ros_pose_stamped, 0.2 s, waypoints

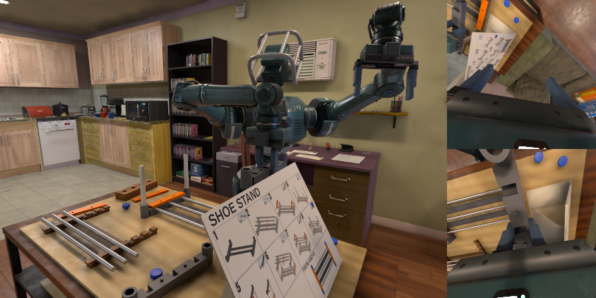R 497 -180 232, 0 0 -100, 69 73 0, 29. L 557 100 445, 29 -18 -94, 35 93 -7, 110. Base. Camera 1162 -388 436, -97 13 -20, 13 99 0
right_pose: {position: {x: 0.4967, y: -0.1796, z: 0.2321}, orientation: {x: -0.371, y: -0.929, z: -0.001, w: 0.001}}
right_gripper: {position: 0.0290}
left_pose: {position: {x: 0.5570, y: 0.0995, z: 0.4451}, orientation: {x: 0.171, y: 0.970, z: -0.065, w: 0.160}}
left_gripper: {position: 0.1100}
base: {forward: 0.0000, left: 0.0000, turn_left: 0.000}

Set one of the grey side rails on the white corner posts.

right_pose: {position: {x: 0.4962, y: -0.1809, z: 0.2271}, orientation: {x: -0.371, y: -0.929, z: -0.001, w: 0.001}}
right_gripper: {position: 0.0005}
left_pose: {position: {x: 0.5572, y: 0.0993, z: 0.4451}, orientation: {x: 0.171, y: 0.970, z: -0.065, w: 0.160}}
base: {forward: 0.0001, left: 0.0001, turn_left: 0.000}
